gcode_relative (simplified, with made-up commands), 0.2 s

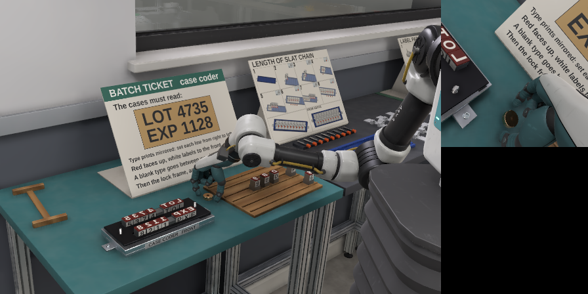R 454 -410 14, 0 0 -100, 86 -51 0, 26, tips 15 18 124, 15 75 125, 6 44 74, -10 40 66, -22 39 60. Base. Camera 462 760 637, -3 -92 -38, -100 1 5

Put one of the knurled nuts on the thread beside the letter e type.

G91 G1 X0.0 Y0.0 Z0.0 A0.0 B0.0 C0.0 S24.4
M100 (thumb) -0.1 2.4 0.0
M100 (index) 0.1 -2.0 0.0
